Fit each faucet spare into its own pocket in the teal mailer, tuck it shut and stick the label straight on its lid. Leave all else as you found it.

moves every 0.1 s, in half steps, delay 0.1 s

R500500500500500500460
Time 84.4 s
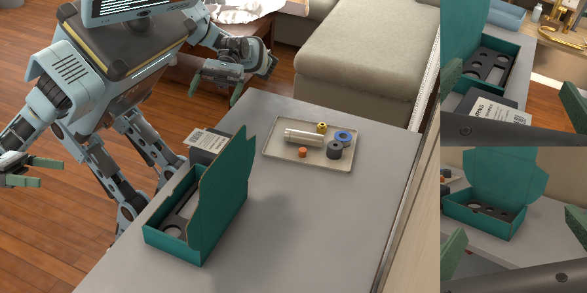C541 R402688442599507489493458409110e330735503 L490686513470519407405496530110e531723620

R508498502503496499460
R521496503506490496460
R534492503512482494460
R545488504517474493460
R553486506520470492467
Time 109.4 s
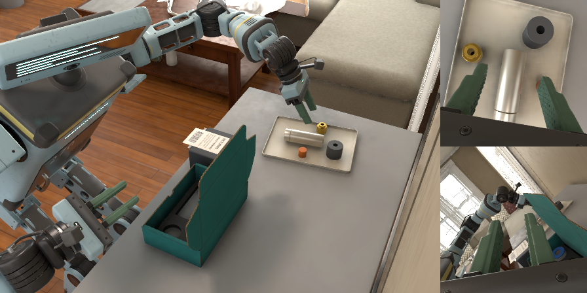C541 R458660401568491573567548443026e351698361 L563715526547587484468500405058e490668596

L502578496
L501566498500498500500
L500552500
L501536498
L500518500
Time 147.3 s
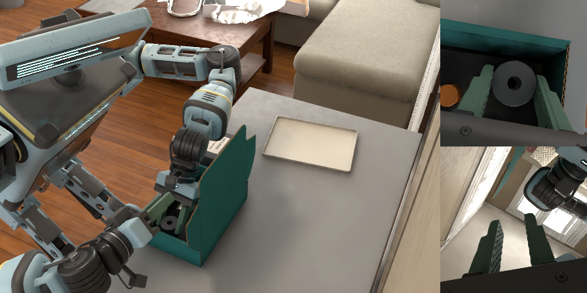C541 R473671408552504585436568535026e370690359 L466729434473585454414500551045e499674533

L500510500
L500502500500500500490
hold
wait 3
R499500502503500508500 L500504500500500500510
R501502503507498517500 L500500500500500500508
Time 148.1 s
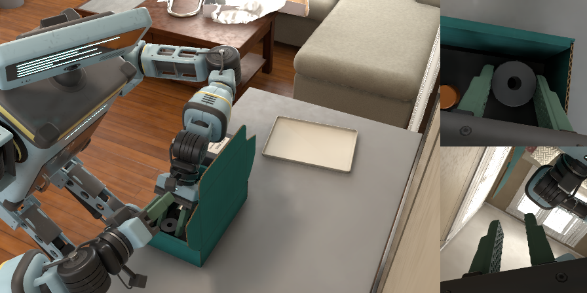C541 R473671408552505585435567536026e370690359 L466730434473585454414500551047e499674533

R501502503509498518500 L500482500
R501502503509500518500 L500454500
R499502502509500518500 L503428504
R499502502509498518500 L506414512
R501502503509498518500 L515418534503498499500
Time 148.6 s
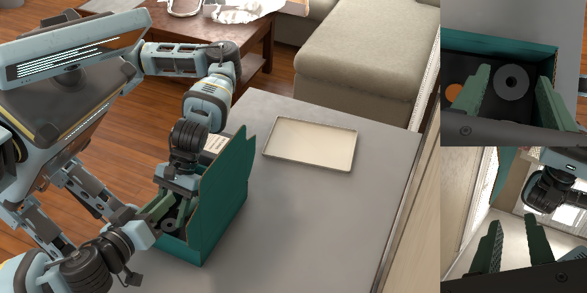C541 R473672409550506586424551540026e371689359 L467716435473585454414500551053e499668535

R501502503509500518500 L525432559503498499473
R500502504509500518500 L532446576503498499500e504470575
R500502504508498520500 L537456584503496499500e502474583
R499502502508498520500 L539460585505496498500
R500502500509500518500 L539462585505496498500
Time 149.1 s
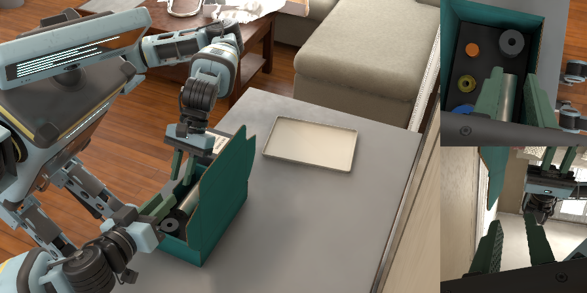C541 R473673410548508588416533543026e372687359 L475702455476586456412500548026e500660555

R502502501509500518500 L545460582
R501502503509500518500 L551460578503498499500
R501500503509500518500 L562460570504498500500
R499500502509500518500 L569458560504498500500e488488543
R499502502507498517500 L577460548503498499500
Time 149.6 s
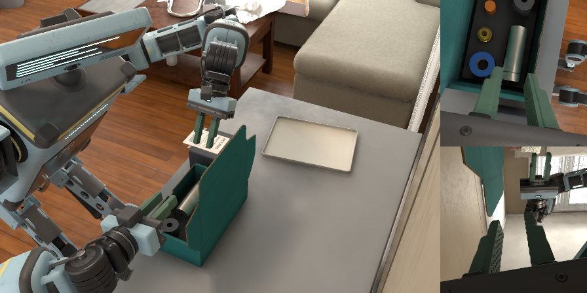C541 R473673410547508588412515545026e372686359 L491691474478588458411500546026e498659573

R499502502507498517500 L582462537
R500502500506500514500 L584464528
R500502500504500511500 L579468520
R500502500503500508500 L563476513
R499500502504500506500 L543484507
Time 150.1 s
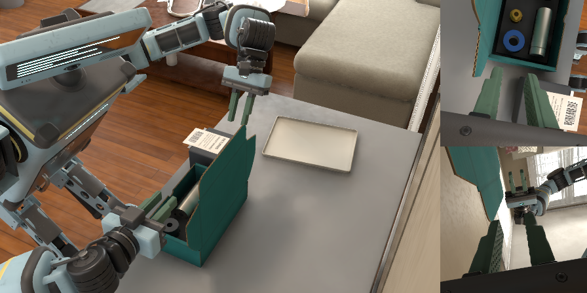C541 R473673410545509589411502545026e373685359 L511681482478588458411500545026e497658573

L521492503
R500500500 L506498501
hold
hold
Re498488499
Re496478498
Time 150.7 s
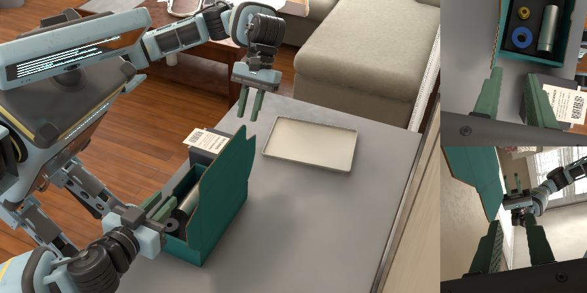C541 R473673410545509589411500545026e373685359 L514680482479588458411500545026e498658572

Re496476498
Re496474498
Re498472499
Re496474500
hold
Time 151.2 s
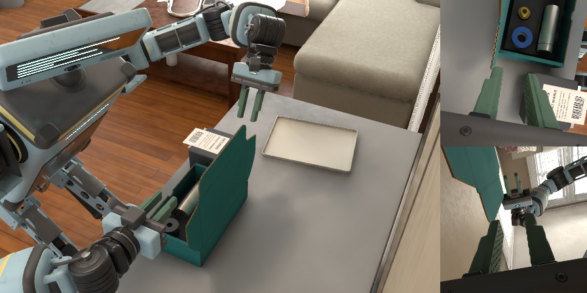C541 R473673411545509589411500545026e372679359 L514681482479588458411500545026e498658572

hold
hold
hold
hold
R524500505
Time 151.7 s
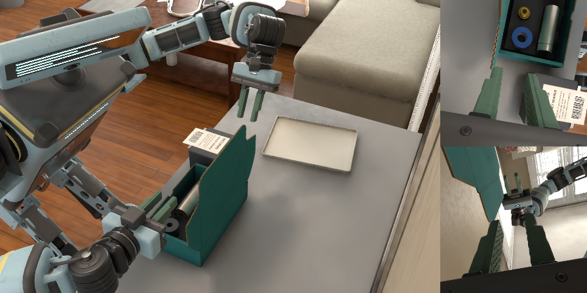C541 R473673410545509589411500545026e372677359 L514680482479588458411500545026e498658572

R550502511500498500500e554492508
R568506529
R569506542499498502500
R551504547
R530504539499500497484
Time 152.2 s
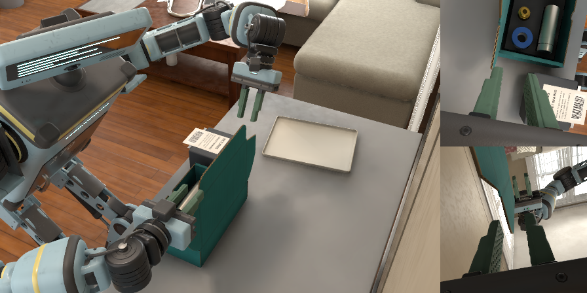C541 R488674419543509590410500543026e388676362 L514680482479588458411500545026e498658572

R514502522493500483500
R500500509483498465500
R486502506473496445500
R472502513467492431500
R456506521462492422500
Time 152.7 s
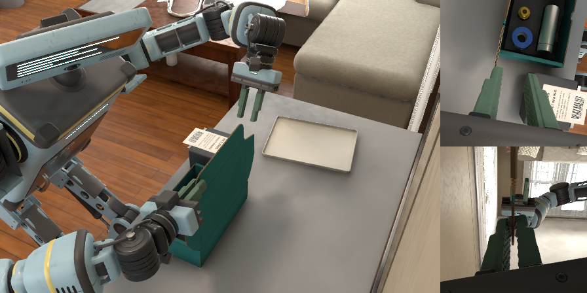C541 R488675422544509590414534539010e388679362 L514680482479588458411500545026e498658572

R446512525459492416500
R454516522456490412500e460528492
R466520515456490412500e475528497
R477524511456490412497e480536499
R480530508456490412506e484540501
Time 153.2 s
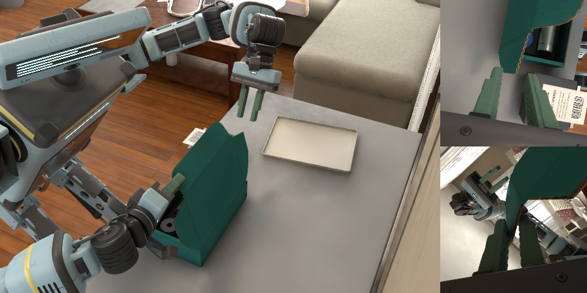C541 R476679428544508589474597504013e378689360 L514680482479588458411500545026e498658572

R488534506456490412500e494536504
R495536502456490412500
R498538499457490415500
R503536499458492422500
R506530496465494434500
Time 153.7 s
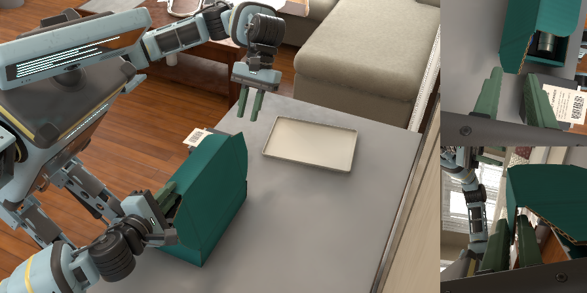C541 R474687429543508590551580468010e377699362 L514680482479588458411500545026e498658572

R507524495474496452500
R507508495496500498500
R506490496520504545500
R510478494536508577500
R512480493533506569500
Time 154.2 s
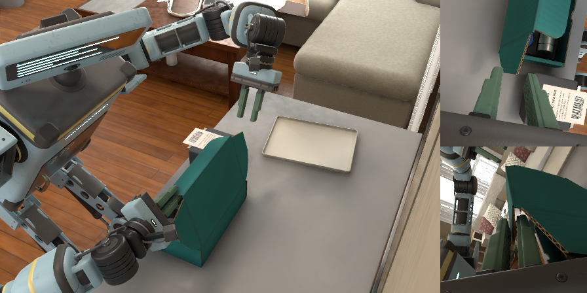C541 R476686428543509590542586471009e378698362 L514680482479588458411500545026e498658572

R509490495517504537500
hold
R500502500
R500500500501500503517
R505492498510502520500
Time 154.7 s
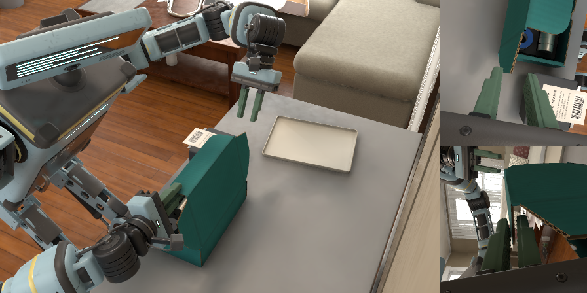C541 R477685428544509590527594478010e379697362 L514680482479588458411500545026e498658572

R512484494521504544500
R514480494528506558500
R515480492528506558500
R504482478520504541500
R490488462509500518500
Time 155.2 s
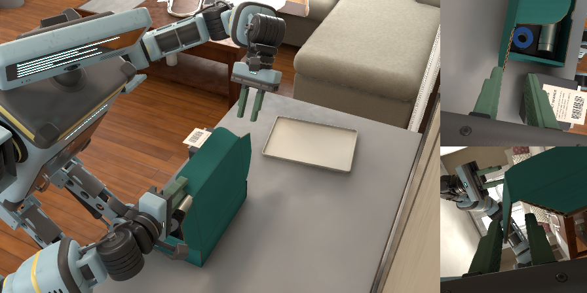C541 R480680425543509590483599499026e381691361 L514680482479588458411500545026e498658572

R480492450490490497500
R477494447472478480500
R483496463457468466500
R490502480447460459500
R493504488442454454500e557460514
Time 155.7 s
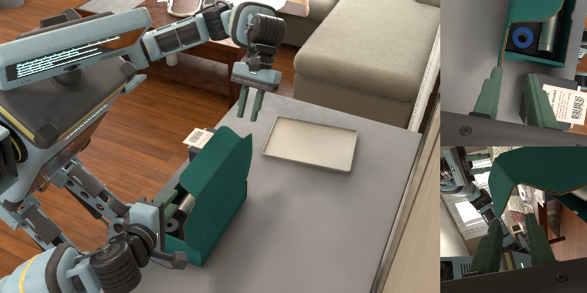C541 R475679414527528592507595469026e386686362 L514680482479588458411500545026e498658572

R494508486440454453500e548456515
R494506484440454453500
R497506483440456453500
R500506482440456453500
R499506479442456454500
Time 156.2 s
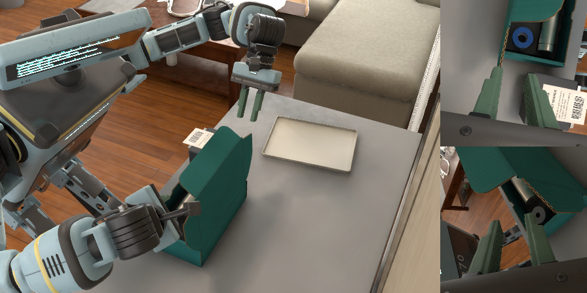C541 R474681409512567573561553441026e397676366 L514680482479588458411500545026e498658572

R501504480444456455500
R502502481447458459500
R503500484457468466500
R502500487469478476500
R502500492484488488500
